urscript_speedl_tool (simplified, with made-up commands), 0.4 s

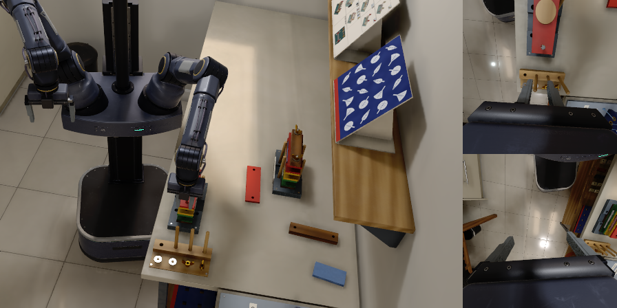R -416 1153 1182, 0 100 0, 99 0 15, 110. L 18 1330 1019, 0 100 0, 99 0 -12, 30. Base. Camera 1535, 9 72 68, 99 -13 0

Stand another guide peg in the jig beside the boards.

right: speedl(in_tool([0.000, -0.001, 0.000, 0.00, 0.00, 0.00]), a=5)
right: rq_move(0)
left: speedl(in_tool([-0.106, -0.023, 0.074, 0.00, 0.00, 0.00]), a=5)
left: rq_move(186)
set_base([0.000, 0.000, 0.000])
